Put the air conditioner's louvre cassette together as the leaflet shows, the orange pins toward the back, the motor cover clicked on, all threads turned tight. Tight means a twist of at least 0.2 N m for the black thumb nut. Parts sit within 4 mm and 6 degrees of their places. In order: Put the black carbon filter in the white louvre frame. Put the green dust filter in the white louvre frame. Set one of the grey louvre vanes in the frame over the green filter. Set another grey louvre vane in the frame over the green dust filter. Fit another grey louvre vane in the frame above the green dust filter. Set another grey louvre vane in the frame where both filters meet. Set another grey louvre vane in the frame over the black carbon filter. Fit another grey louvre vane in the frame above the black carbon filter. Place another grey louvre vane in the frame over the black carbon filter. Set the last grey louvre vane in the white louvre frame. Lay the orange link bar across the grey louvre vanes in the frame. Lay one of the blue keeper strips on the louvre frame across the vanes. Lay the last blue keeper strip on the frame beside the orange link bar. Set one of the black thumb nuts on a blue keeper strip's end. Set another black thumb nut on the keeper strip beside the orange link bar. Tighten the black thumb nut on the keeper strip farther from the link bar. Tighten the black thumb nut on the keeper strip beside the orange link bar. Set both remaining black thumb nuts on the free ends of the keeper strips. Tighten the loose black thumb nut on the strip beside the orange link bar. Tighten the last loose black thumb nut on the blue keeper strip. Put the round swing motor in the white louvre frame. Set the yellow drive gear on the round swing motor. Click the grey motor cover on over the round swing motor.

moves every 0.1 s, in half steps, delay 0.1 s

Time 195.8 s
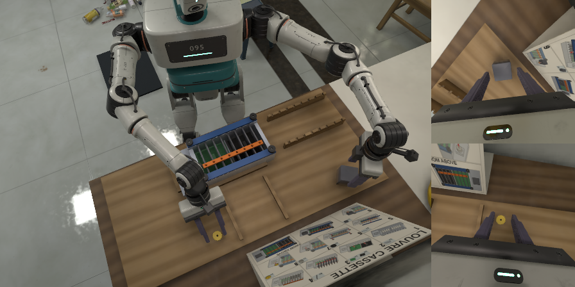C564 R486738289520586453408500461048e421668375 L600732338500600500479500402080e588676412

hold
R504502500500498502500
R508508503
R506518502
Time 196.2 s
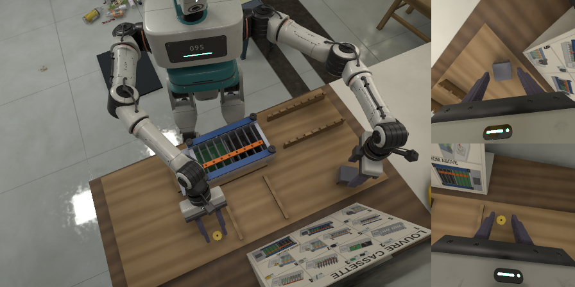C564 R487738289520586453408500460048e422668375 L600732338500600500479500402080e588676412

R500524500
R498528500
R500528500
R500522500
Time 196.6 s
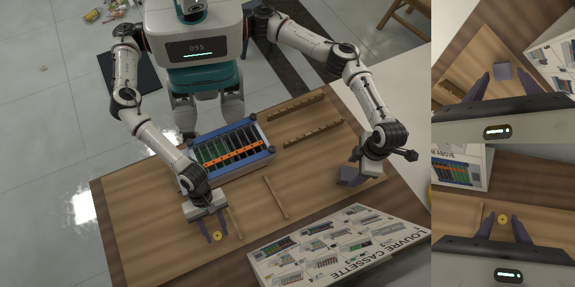C564 R487743289520586453408499461048e423671375 L600732338500600500479500402080e588676412

R500514500500500500476
R500508500
hold
hold
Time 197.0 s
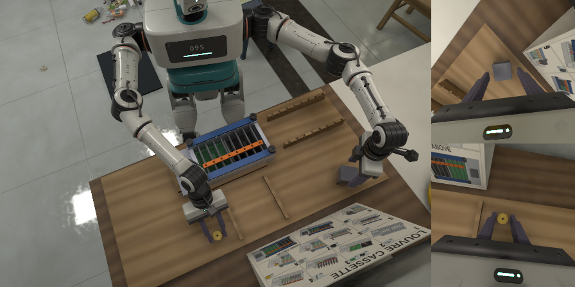C564 R487746289520586453408499461029e423673374 L600732338500600500479500402080e588676412

R500496500
R500478502
R495454510
R482436535
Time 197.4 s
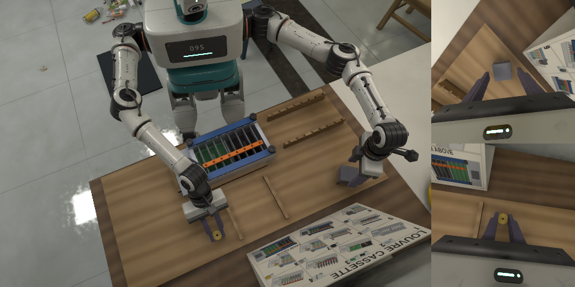C564 R487743289520586453408499461027e423672375 L600732338500600500479500402080e588676412

R465428564
R454434587
R447446602e410416532
R442460610e411426540
